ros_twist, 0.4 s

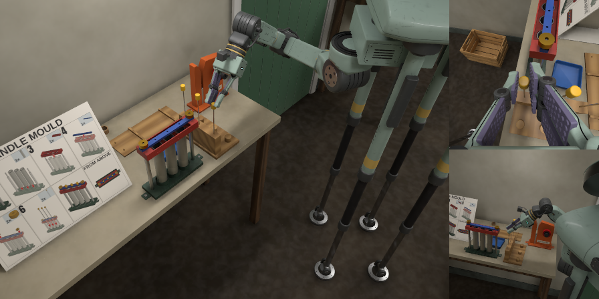R 628 108 235, 34 62 -70, 88 -48 0, 15. Base. Camera 525 1042 1003, 5 -69 -73, -100 -8 1

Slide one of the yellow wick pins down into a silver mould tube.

twist: {linear: {x: 0.000, y: 0.000, z: 0.171}, angular: {x: 0.00, y: 0.00, z: 0.00}}
gripper: {position: 0.000}
cmd_vel: {linear: {x: 0.000, y: 0.000}, angular: {z: 0.000}}
